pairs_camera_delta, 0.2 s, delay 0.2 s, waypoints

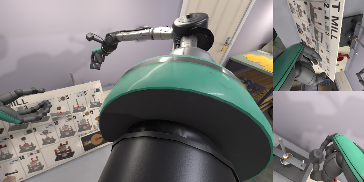R -237 -133 694, -34 84 42, -56 -54 63, 20, tips 17 22 107, 17 69 108, 7 45 62, -10 42 56, -22 42 51. L -312 22 405, 53 -36 77, 8 -88 -47, 30, tips 15 -24 124, 21 -69 126, 4 -69 125, -12 -70 122, -28 -72 109. Base. Head -73 38. Camera 565, 4 -78 -62

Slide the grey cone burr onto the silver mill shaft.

R: position x=-61 y=-4 z=-44 rotation rx=+0.2 ry=-13.9 rz=-10.6 grip=-15 thumb thumb_x=+1 thumb_y=+16 thumb_z=-6 index index_x=+3 index_y=-16 index_z=-8 middle middle_x=+0 middle_y=+0 middle_z=+0 ring ring_x=+0 ring_y=+0 ring_z=+0 little little_x=+1 little_y=-1 little_z=+1 | L: position x=+0 y=+1 z=-1 rotation rx=-0.1 ry=+0.1 rz=+0.3 grip=+1 thumb thumb_x=+0 thumb_y=+0 thumb_z=+0 index index_x=+0 index_y=+1 index_z=+0 middle middle_x=+0 middle_y=+0 middle_z=+0 little little_x=+0 little_y=+0 little_z=+0 | base forward=+0 left=+0 turn_left=+0.0 | head pan=+0.9 tilt=+0.2
